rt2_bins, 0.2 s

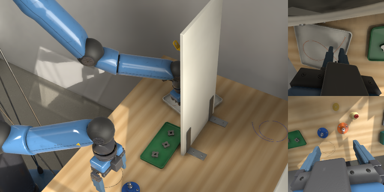R 531 32 201, 0 0 -100, 0 -100 0, 94. L 503 526 43, 6 20 -98, -28 -94 -21, 18. Base. Camera 1083 -444 1298, -44 53 -72, 81 58 -7

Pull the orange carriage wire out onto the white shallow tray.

0 128 128 128 128 128 128 0 119 126 151 128 128 128 119 128 128 128
